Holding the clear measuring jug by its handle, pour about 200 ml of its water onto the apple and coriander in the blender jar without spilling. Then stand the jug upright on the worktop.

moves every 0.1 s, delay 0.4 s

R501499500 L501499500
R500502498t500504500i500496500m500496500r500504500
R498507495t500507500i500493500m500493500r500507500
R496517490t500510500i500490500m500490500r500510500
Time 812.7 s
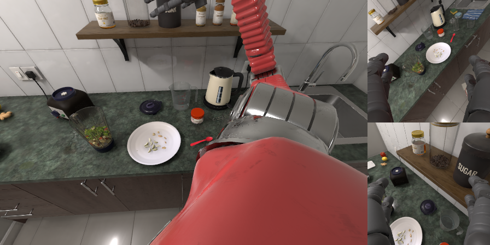C547 R490525405430544557563499578126t518426647i518574647m482574647r482426647e570570357 L411534261541548578569540439126t518574647i518426647m482426647r482574647e390576175

R495527486t500510500i500490500m500490500r500510500
R495535485t500509500i500489500m500489500r500511500
R496542486t500507500i500489500m500489500r500511500
R500544489498502498500t500505500i500489500m500489500r500511500
R505547492497504496500t500505500i500489500m500489500r500511500
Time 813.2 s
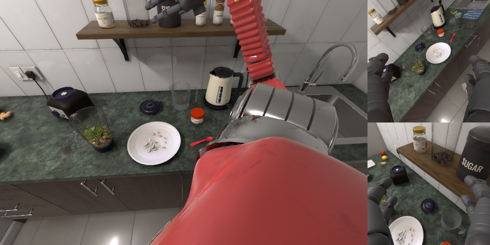C547 R489530402430544557563499578114t518435647i518565647m482565647r482435647e570573356 L411534262541548578569540439126t518574647i518426647m482426647r482574647e390576175

R509546496496504495500t500506500i500489500m500489500r500511500
R512547497495505495500t500507500i500489500m500489500r500511500
R514545499495506495500t500508500i500489500m500489500r500511500
R514545500495506495500t500509500i500489500m500489500r500511500
R515544501495506495500t500509500i500488500m500488500r500512500 L500499499
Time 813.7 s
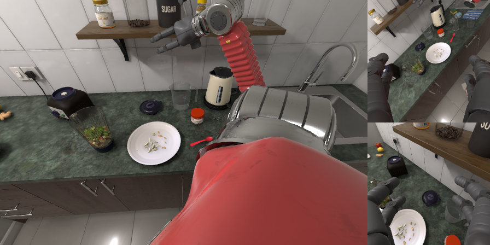C547 R489554396434547558566498576088t518445647i518549647m482549647r482451647e570591344 L411534262541548578569540439126t518574647i518426647m482426647r482574647e390576175

R517544502495507495500t500509500i500488500m500488500r500512500
R518544504495507496500t500509500i500488500m500488500r500512500e504515472
R518544505495508496500t500510500i500494500m500494500r500506500e503515472
R519543507496509497500t500510500i500494500m500494500r500506500e502513473
R519542509497509498500t500511500e502512473
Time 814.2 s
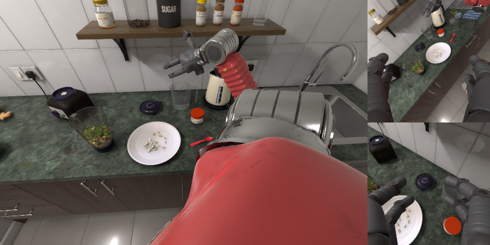C547 R496578397445558560573499568059t518458647i518533647m482533647r482467647e575602329 L411534261541548578569540439126t518574647i518426647m482426647r482574647e390576175

R519541511498509499500t500502499i500497499m500497499r500503499e499512474
R520541515500510500500t500510497i500484495m500484495r500516495e496512473
R520538520503511501500t500503500i500500499m500500499r500500499e493513474
R520536524505511503500t500503499i500497499m500497499r500503499e489514475
R520532527508512504500t500500501i500507502m500507502r500493502
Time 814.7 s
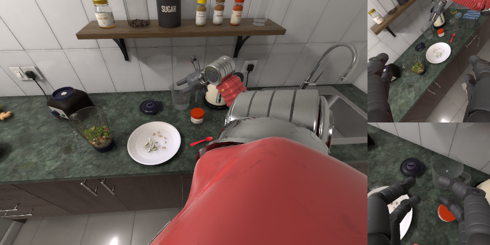C547 R506602400457565563582500557034t518473647i518523647m482523647r482477647e576609314 L411534261541548578569540439126t518574647i518426647m482426647r482574647e389576175

R520528530511512505500
R520525531513512505500t500501501
R520521531515511505500
R517518526514509504500e470514488
R514517521512508504500i500501500m500501500r500499500e463514490
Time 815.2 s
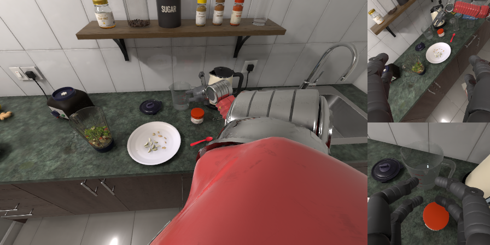C547 R517621413468558575592500539026t518477646i518519646m482519646r482481646e572616302 L411534261541548578569540439126t518574647i518426647m482426647r482574647e390576175

R509514514508506502500e467511493
R504512507504503501500e479506496
R502509502502501500500e489503498
hold
hold
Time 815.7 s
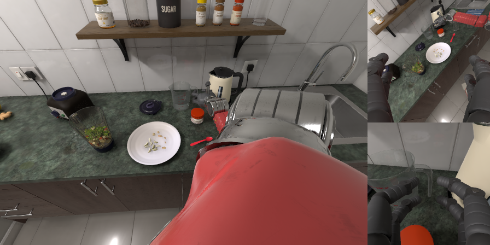C547 R526633428479536591597500523028t518478647i518522646m482522646r482478646e555624295 L411534261541548578569540439126t518574647i518426647m482426647r482574647e390576175

hold
R500499500
hold
hold
R501498500
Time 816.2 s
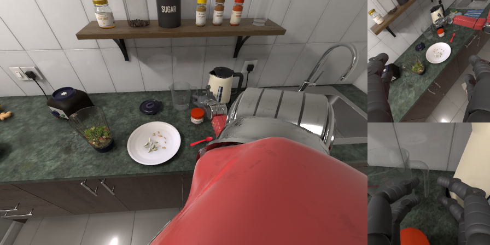C547 R526635428479534592598500522028t518478647i518522646m482522646r482478646e553624294 L411534261541548578569540439126t518574647i518426647m482426647r482574647e390576175

hold
R500498500
hold
hold
R500503502
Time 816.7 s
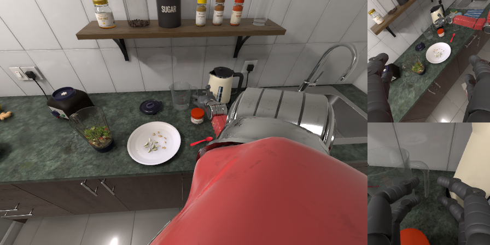C547 R526635428479534592598500522028t518478647i518522646m482522646r482478646e553624294 L411534261541548578569540439126t518574647i518426647m482426647r482574647e390577175

R500506505e493501503
R499509508e487502505
R498510508501500501500e485503505
R498510509e488502506
R498510509e490501508
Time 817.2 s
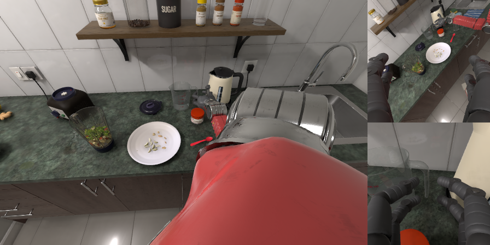C547 R526636429479534592598500522028t518478647i518522646m482522646r482478646e552624294 L411534261541548578569540439126t518574647i518426647m482426647r482574647e390577175

R499508510501500500500e490500509
R498508511e488500510
R497507512e491499511
R497507512e496498512
R498506511e499497511
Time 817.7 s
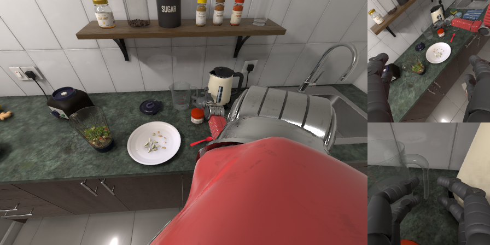C547 R525641434479533592598500522028t518478647i518522646m482522646r482478646e546625298 L411534261541548578569540439126t518574647i518426647m482426647r482574647e390576175

R499503509t500502500i500499500m500499500r500501500e499498510
R498501505t500505500i500496500m500496500r500504500e498499505
R497500501t500505500e497500501
R497499499t500505500i500496500m500496500r500504500e497500499
R498499499t500505500i500495500m500495500r500505500e498500499
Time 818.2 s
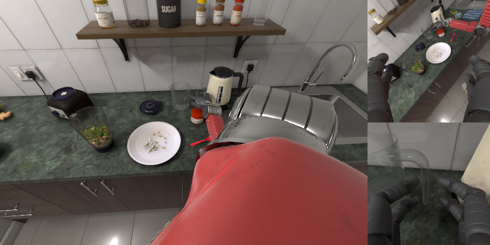C547 R524646440479533592598500522028t518478647i518522646m482522646r482478646e543624303 L411534261541548578569540439126t518574647i518426647m482426647r482574647e390577175

R499499499t500505500e499500499
Rt500505500i500496500m500496500r500504500e499500500
Rt500505500i500495500m500495500r500505500
Rt500505500
Rt500505500i500495500m500495500r500505500
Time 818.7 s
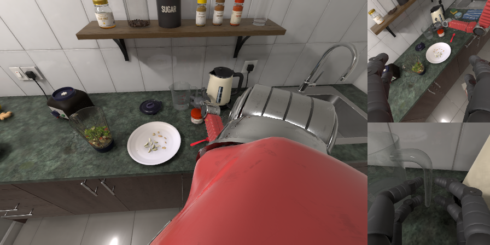C547 R522646441479533592598500522015t518485647i518517646m482517646r482483646e542624305 L411534261541548578569540439126t518574647i518426647m482426647r482574647e390577175

Rt500500499i500500499m500495500r500500499
Rm500495500r500499500
Rt500509496i500488495m500490495r500512495
Rt500523488i500469483m500472483r500532483
Rt500534478i500456469m500459468r500546467
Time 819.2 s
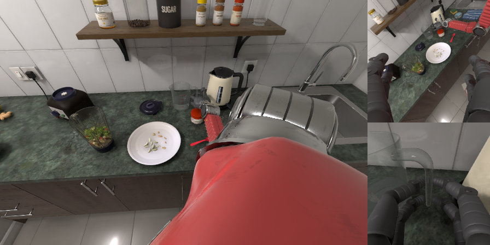C547 R522646441479533592598500522006t518491647i518513647m482511647r482488647e542624304 L411534261541548578569540439126t518574647i518426647m482426647r482574647e390577175

Rt500535475i500454464m500456464r500547462
R500496499500500501500r500546463
R500494499500499503500t500534476
R500491500500499504500
R501488500500500505500r500545464
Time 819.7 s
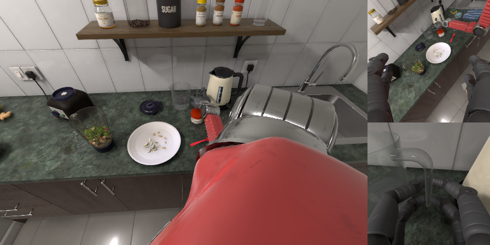C547 R522646441479533592598500522002t519493646i518511645m482508645r482490646e542624304 L411534261541548578569540439126t518574647i518426647m482426647r482574647e390577175

R501486500501500506500
R501485499501500507500
R501482499500500506500
R501479499
R500481500
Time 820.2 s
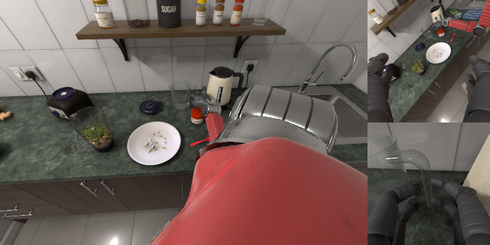C547 R522644440477533592597505523001t518492646i518509645m482509645r482491646e542624304 L411534261541548578569540439126t518574647i518426647m482426647r482574647e390577175

R501487499500500502500
R501492499
hold
hold
hold
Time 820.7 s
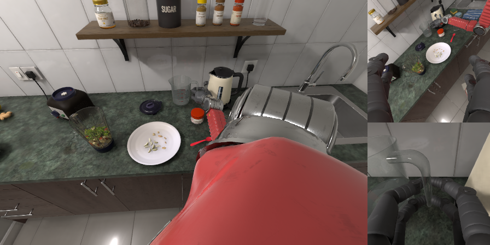C547 R522636440475531592597510523001t518492646i518509645m482509645r482491646e543624305 L411534261541548578569540439126t518574647i518426647m482426647r482574647e390577175

hold
hold
R500497499500500503500
hold
hold
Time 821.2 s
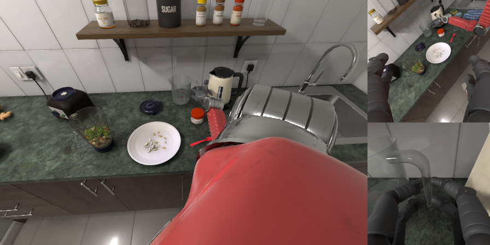C547 R522635440475531592597510523001t518492646i518509645m482509645r482491646e543624305 L411534261541548578569540439126t518574647i518426647m482426647r482574647e390577175

hold
R500494497
R499490494
R497484490
R494480487e489504491
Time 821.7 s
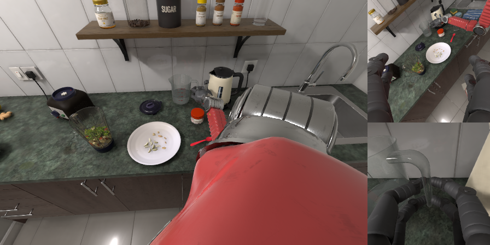C547 R522635440475531592597511523001t518492646i518509645m482509645r482491646e543624305 L411534261541548578569540439126t518574647i518426647m482426647r482574647e390577175

R490474485501498501500e492503491
R487471484501495501500e500501494
R483467484500492502500 L501498499
R478465484500491502500
R473465485500489502500t500535475i500457466r500544465
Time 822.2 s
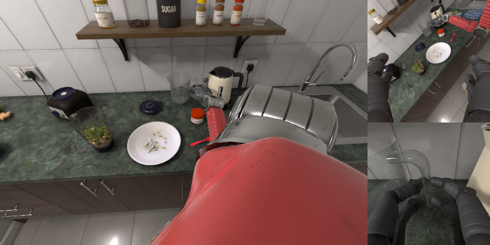C547 R520629436475531592597511523001t518492646i518509645m482509645r482491646e540625302 L411534261541548578569540439126t518574647i518426647m482426647r482574647e390576175

R469469486500488502500
R467471489500487502500
R465473490500487502500
R464476492500486502500e502495518
R462477493500486502500
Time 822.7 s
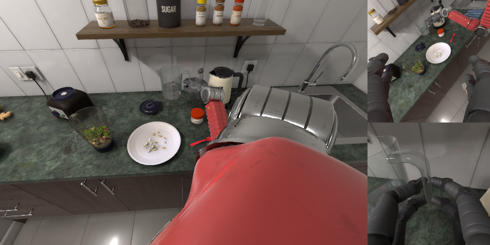C547 R507611428459531586591511540001t518492646i518509645m482509645r482491646e544625302 L411534261541548578569540439126t518574647i518426647m482426647r482574647e390576175

R461479494500486502500
R461482494500486501500
R460484494500486501500e496492523
R461486495500486502500e492492523
R460486495501486501500e491490524
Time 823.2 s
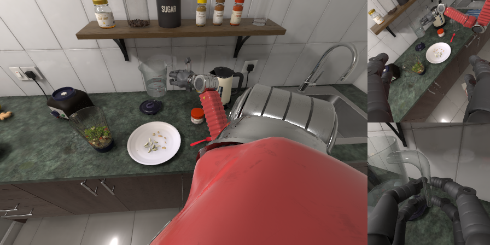C547 R488601424441531575580511559001t518492646i518509645m482509645r482491646e545622310 L411534261541548578569540439126t518574647i518426647m482426647r482574647e390576175

R460486496502487499500e491488524
R461486496503487498500e490488524
R463487495503488498500e489488523
R465488495504488497500e489488521
R466489494505489497500e488487520
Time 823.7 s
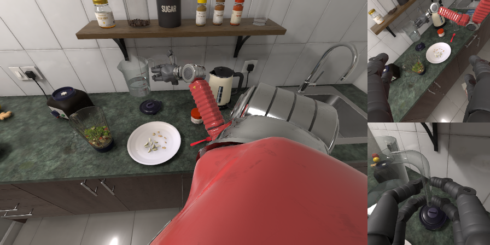C547 R464593421423531557561508579001t518492646i518509645m482509645r482491646e542617324 L411534261541548578569540439126t518574647i518426647m482426647r482574647e390576175

R468490494506490496500e488488518
R469490493507490496500e488489516
R471490493508490496500e487489515
R473491492508491496500e488490513
R475492492509492496500e489491511
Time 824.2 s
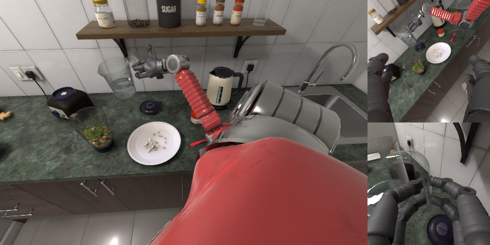C547 R446589418416532544545497589001t518492646i518509645m482509645r482491646e537612333 L411534261541548578569540439126t518574647i518426647m482426647r482574647e390576175

R477493491509493496500e490492509
R479494490509494496500e491494507
R482495490509494497500e492495505
R487496492508495497500e495497504
R491496493507497498500e496498503
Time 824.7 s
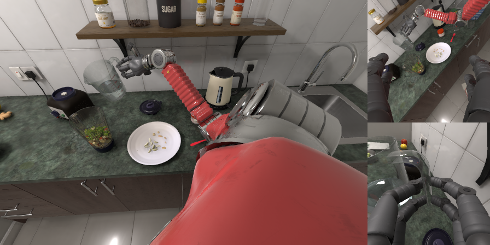C547 R431586415413534535529478593001t518492646i518509645m482509645r482491646e532606341 L411534261541548578569540439126t518574647i518426647m482426647r482574647e390576175

R495497494504498499500e498499501
R497497495502499499500t501536474e498499501
Re498499501
hold
hold
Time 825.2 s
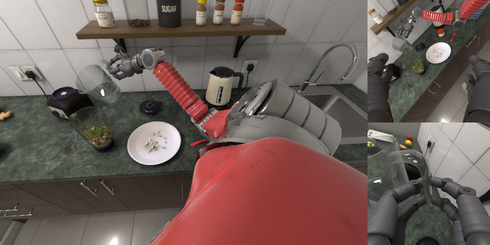C547 R423585410413535534519461590001t518492646i518509645m482509645r482491646e529604343 L411534261541548578569540439126t518574647i518426647m482426647r482574647e390576175

hold
hold
hold
hold
hold
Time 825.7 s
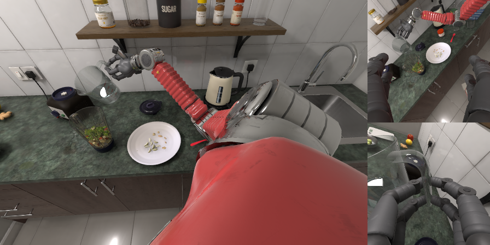C547 R422585410413536534518459590001t519492646i518509645m482509645r482491646e528604343 L411534261541548578569540439126t518574647i518426647m482426647r482574647e390576175

hold
R501497498500499500500
R500497498502499499500
R499497499504498499500
R497496498505497498500
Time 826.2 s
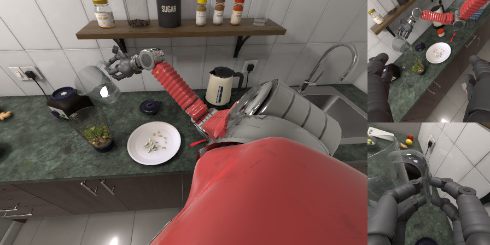C547 R422585410413536534518460590001t519492646i518509645m482509645r482491646e528604343 L411534261541548578569540439126t518574647i518426647m482426647r482574647e390576175

R497496498506497498500
R497496497506498498500
R496496497507498498500
R496495496507497498500
R497494496507497499500
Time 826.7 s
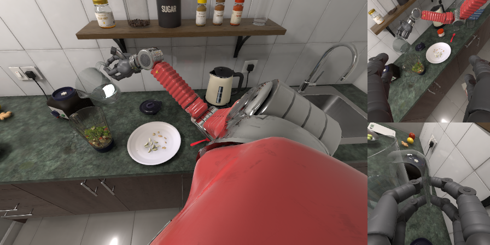C547 R421585409413536533513451586001t519492646i518509645m482509645r482491646e529602345 L411534261541548578569540439126t518574647i518426647m482426647r482574647e390576175

R496493496507497499500e498499501
R496492496507497498500e498498501
R496492495507497498500e499498502
R497493494507497498500
R497494494506497499500
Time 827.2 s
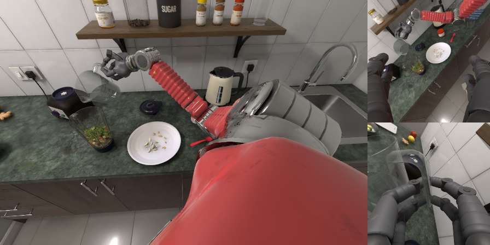C547 R418584408413535534508440580001t519492646i518509645m482509645r482491646e529601346 L411534261541548578569540439126t518574647i518426647m482426647r482574647e390576175

R497493495505498499500
R498494495504499499500
R499494495504499499500
R500495496503499500500t500536474m500457466r500545464
R501495496503500500500
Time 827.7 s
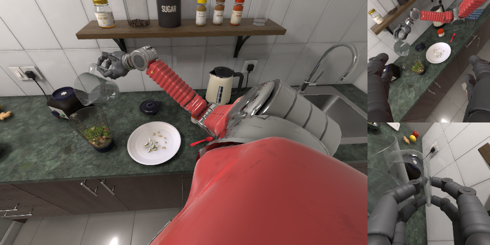C547 R416581406412533534501430571001t519492646i518509645m482509645r482490646e529600347 L411534261541548578569540439126t518574647i518426647m482426647r482574647e390576175

R501495496503500500500
R501495496503500500500
R501495496503500500500
R501495496503500499500
R500495496503500499500
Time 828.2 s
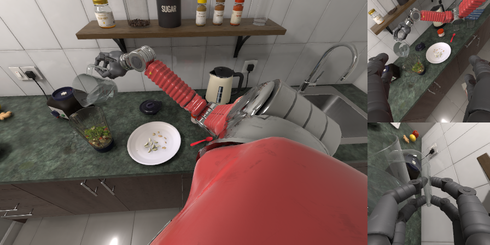C547 R415580404413532536499424565001t519492646i518509645m482508645r482490646e529600347 L411534261541548578569540439126t518574647i518426647m482426647r482574647e390576175

R500494496503500500500
R501494496503500500500
R501495496503500499500
R501495496503500499500
R500494496503500500500
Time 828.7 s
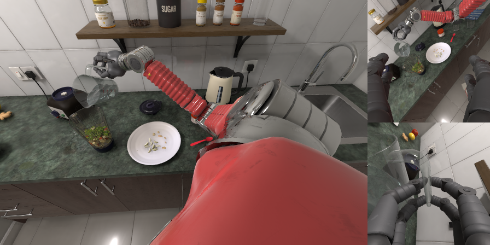C547 R415579403413531538498420560001t519492646i518509645m482508645r482490646e530600347 L411534261541548578569540439126t518574647i518426647m482426647r482574647e390576175

R500495496503500500500
R500495496503500500500
R501495496503500499500
R501495495503500499500
R501495495503500500500
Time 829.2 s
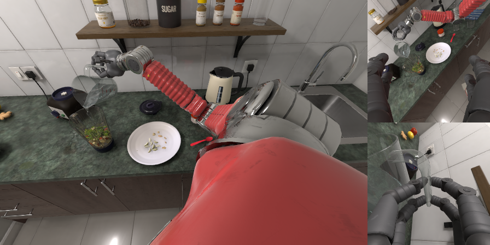C547 R414577401413530540497417555001t519492646i518509645m482508645r482490646e530600347 L411534261541548578569540439126t518574647i518426647m482426647r482574647e390576175

R500495495503500500500
R500495496503500500500e498503497
R500495496503500499500
R501496496503500499500
R501495495503500500500m500457468r500545463
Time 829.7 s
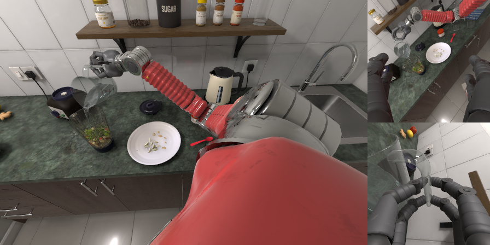C547 R414576400414529542496413550001t519492646i518509645m482508645r482490646e530600347 L411534261541548578569540439126t518574647i518426647m482426647r482574647e390576175

R501495495503500500500
R500495496503500500500
R500496497502500500500
R500497498501500500500
hold
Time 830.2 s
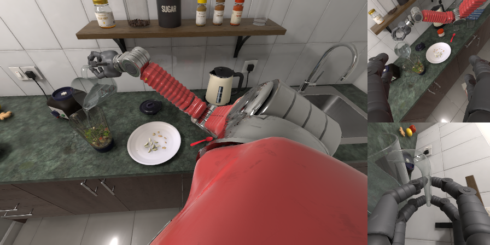C547 R414575398414527544494410544001t519492646i518509645m482508645r482490646e530601346 L411534261541548578569540439126t518574647i518426647m482426647r482574647e390576175

hold
R501498499500500500500
hold
hold
hold
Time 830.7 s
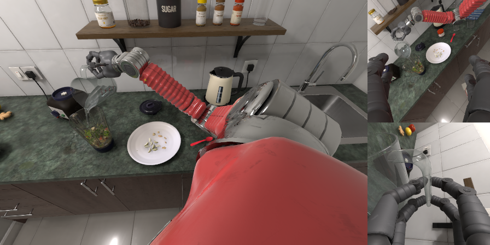C547 R413574397414526545494409541001t519493646i518509645m482508645r482490646e529601346 L411534261541548578569540439126t518574647i518426647m482426647r482574647e390576175

hold
hold
hold
hold
hold
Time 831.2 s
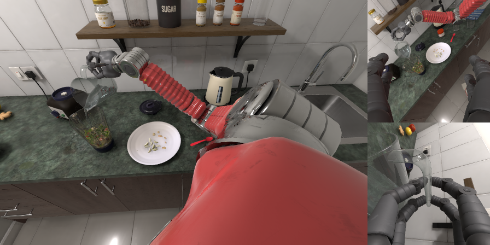C547 R413574397415526545493409541001t519493646i518509645m482508645r482490646e529601346 L411534261541548578569540439126t518574647i518426647m482426647r482574647e390576175

hold
hold
R502498500498500501500
R503500503496500501500
R504502506494501501500
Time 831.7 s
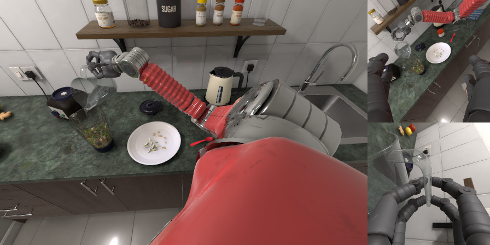C547 R413574397415526545493409541001t519493646i518509645m482508645r482490646e529601346 L411534261541548578569540439126t518574647i518426647m482426647r482574647e390576175

R505504508492502502500r500546462
R505505509490502503500
R506506509489502503500
R506506508488502503500e498503496
R506506508488502504500
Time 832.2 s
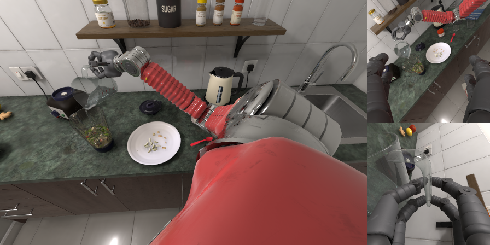C547 R414576399415529544496413549001t519493646i518509645m482508645r482490646e530601346 L411534261541548578569540439126t518574647i518426647m482426647r482574647e390576175

R506505508489503504500
R507504508489503503500
R507504507489502503500
R507504507489502504500
R507504506489503504500
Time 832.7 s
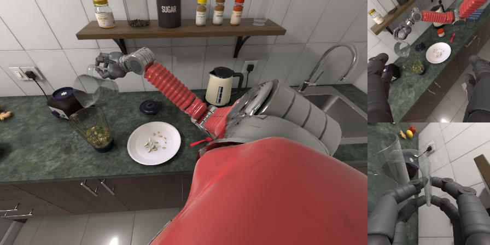C547 R417581404415532541503424565001t519493646i518509645m482508645r482490646e529602345 L411534261541548578569540439126t518574647i518426647m482426647r482574647e390576175

R506504505488503504500
R506503504488502504500e497504496
R506501504489502504500
R506499503490502504500
R505499502490502504500
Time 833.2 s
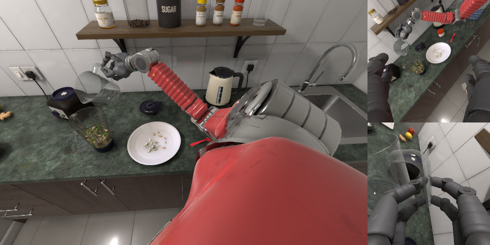C547 R420584408414535538509437577001t519493646i518509645m482509645r482490646e529603344 L411534261541548578569540439126t518574647i518426647m482426647r482574647e390576175

R504499501492502503500
R503498500495501502500
R502498500497501501500
hold
hold
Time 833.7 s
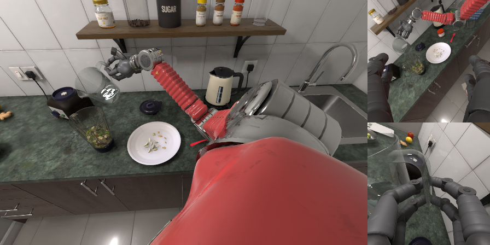C547 R422585410413536535516454587001t519493646i518509645m482509645r482490646e528604343 L411534261541548578569540439126t518574647i518426647m482426647r482574647e390576175

hold
hold
hold
hold
hold
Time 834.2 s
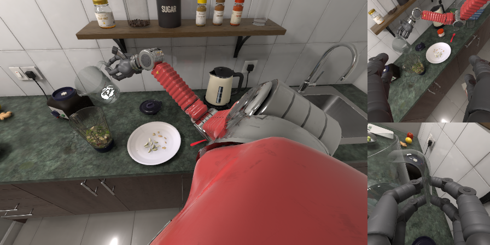C547 R422585410413536535517457588001t519493646i518509645m482509645r482490646e528604343 L411534261541548578569540439126t518574647i518426647m482426647r482574647e390576175

hold
hold
hold
hold
hold
